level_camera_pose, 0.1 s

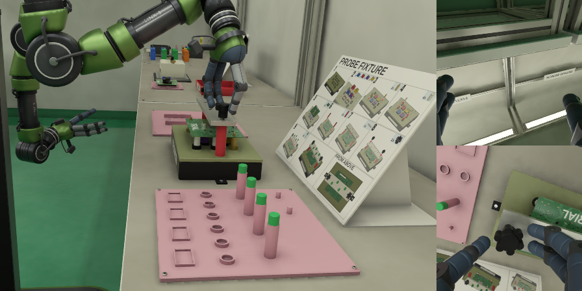R 23 168 893, 1 100 1, -55 -1 84, 45, tips 0 -32 146, 12 30 147, -12 30 147. L -393 353 1439, 86 -31 41, -47 -13 87, 126, tips 0 75 145, 12 -74 147, -12 -74 147. Base. Camera 325, 2 28 96, 100 -6 0
R506542473501600501445499584045t500500500i500500500m500500500 L402588610586469541453487587126t500500500i500500500m500500500 B500500500

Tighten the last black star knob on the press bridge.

R506542474501600501445499584046t500499500i500501500m500501500
